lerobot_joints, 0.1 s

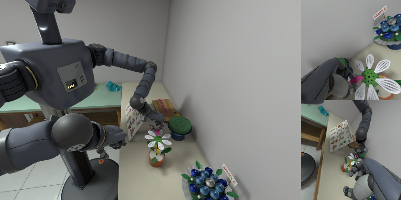R joints 86 62 -84 112 115 -65 -45, 440 -180 404, 0 0 -100, 0 100 0, 17, tips 15 24 124, 16 69 125, 6 43 74, -10 40 66, -21 39 60. L joints 74 32 -101 112 34 -97 118, 506 140 246, 4 4 -100, -83 -55 -5, 4, tips 16 -33 125, 16 -61 125, 6 -44 70, -10 -41 63, -21 -39 57. Torso joints 873. Base. Camera 664 -408 802, -30 79 -53, 92 38 5
{"right_j1.pos": 85.8, "right_j2.pos": 62.4, "right_j3.pos": -83.9, "right_j4.pos": 112.3, "right_j5.pos": 114.7, "right_j6.pos": -65.2, "right_j7.pos": -45.4, "right_grip.pos": 18, "right_thumb_x.pos": 15.0, "right_thumb_y.pos": 24.3, "right_thumb_z.pos": 124.0, "right_index_x.pos": 15.5, "right_index_y.pos": 69.1, "right_index_z.pos": 125.4, "right_middle_x.pos": 6.2, "right_middle_y.pos": 43.4, "right_middle_z.pos": 74.0, "right_ring_x.pos": -9.8, "right_ring_y.pos": 40.0, "right_ring_z.pos": 66.1, "right_little_x.pos": -21.4, "right_little_y.pos": 39.5, "right_little_z.pos": 59.7, "left_j1.pos": 73.7, "left_j2.pos": 32.3, "left_j3.pos": -100.6, "left_j4.pos": 111.5, "left_j5.pos": 34.4, "left_j6.pos": -96.9, "left_j7.pos": 117.6, "left_grip.pos": 5, "left_thumb_x.pos": 15.7, "left_thumb_y.pos": -32.8, "left_thumb_z.pos": 124.6, "left_index_x.pos": 15.7, "left_index_y.pos": -60.5, "left_index_z.pos": 125.3, "left_middle_x.pos": 6.2, "left_middle_y.pos": -43.7, "left_middle_z.pos": 70.2, "left_ring_x.pos": -9.5, "left_ring_y.pos": -40.7, "left_ring_z.pos": 62.8, "left_little_x.pos": -21.2, "left_little_y.pos": -39.3, "left_little_z.pos": 56.8, "t1.pos": 873.0, "forward.pos": 0.0, "left.pos": 0.0, "turn_left.pos": 0.0}

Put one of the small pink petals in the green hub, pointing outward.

{"right_j1.pos": 85.8, "right_j2.pos": 62.4, "right_j3.pos": -83.9, "right_j4.pos": 112.3, "right_j5.pos": 114.8, "right_j6.pos": -65.2, "right_j7.pos": -45.4, "right_grip.pos": 18, "right_thumb_x.pos": 15.1, "right_thumb_y.pos": 24.1, "right_thumb_z.pos": 124.1, "right_index_x.pos": 15.4, "right_index_y.pos": 68.8, "right_index_z.pos": 125.3, "right_middle_x.pos": 5.8, "right_middle_y.pos": 43.9, "right_middle_z.pos": 73.5, "right_ring_x.pos": -9.8, "right_ring_y.pos": 40.0, "right_ring_z.pos": 65.9, "right_little_x.pos": -20.9, "right_little_y.pos": 39.4, "right_little_z.pos": 59.5, "left_j1.pos": 73.4, "left_j2.pos": 32.2, "left_j3.pos": -100.7, "left_j4.pos": 111.3, "left_j5.pos": 34.2, "left_j6.pos": -96.7, "left_j7.pos": 117.7, "left_grip.pos": 0, "left_thumb_x.pos": 16.0, "left_thumb_y.pos": -35.3, "left_thumb_z.pos": 124.0, "left_index_x.pos": 16.3, "left_index_y.pos": -58.7, "left_index_z.pos": 125.2, "left_middle_x.pos": 6.1, "left_middle_y.pos": -43.5, "left_middle_z.pos": 70.7, "left_ring_x.pos": -9.6, "left_ring_y.pos": -40.8, "left_ring_z.pos": 63.6, "left_little_x.pos": -20.6, "left_little_y.pos": -39.3, "left_little_z.pos": 57.6, "t1.pos": 873.0, "forward.pos": 0.0, "left.pos": 0.0, "turn_left.pos": 0.0}
